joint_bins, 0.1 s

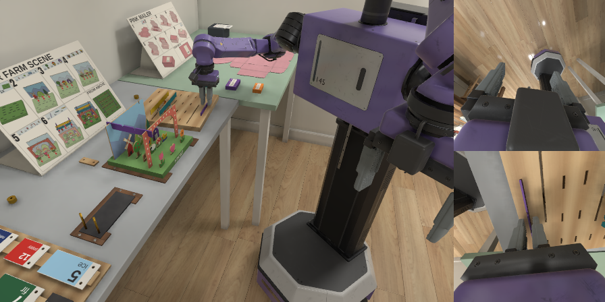R joints 129 132 52 131 22 126 -82, 276 -471 44, 0 0 -100, 69 -73 0, 16. L joints 161 -15 -32 100 49 -87 -10, 459 365 306, 0 0 -100, 0 -100 0, 94. Torso joints 710. Base. Camera 800 476 595, -44 -67 -59, -84 55 0

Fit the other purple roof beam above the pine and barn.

128 128 127 128 128 127 128 43 128 128 128 128 128 128 128 255 128 128 128 128
